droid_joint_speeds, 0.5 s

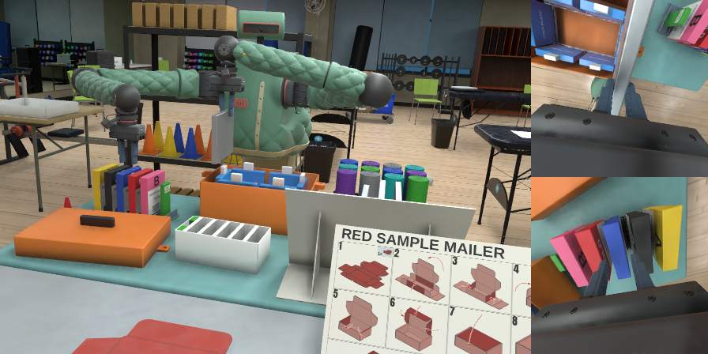R joints 93 43 -92 102 92 -89 57, 795 -179 192, 0 0 -100, 2 -100 0, 36. L joints 98 41 -78 120 104 -102 88, 623 99 357, -1 1 -100, 13 -99 -1, 19. Torso joints 579. Camera 2078 762 586, -91 -32 -27, -34 94 5

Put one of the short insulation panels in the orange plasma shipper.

[0.00, 0.00, 0.00, 0.00, 0.00, 0.00, 0.00, 0.67, -0.07, -0.04, -0.08, 0.04, -0.11, 0.10, 0.05, 1.00, -0.001]
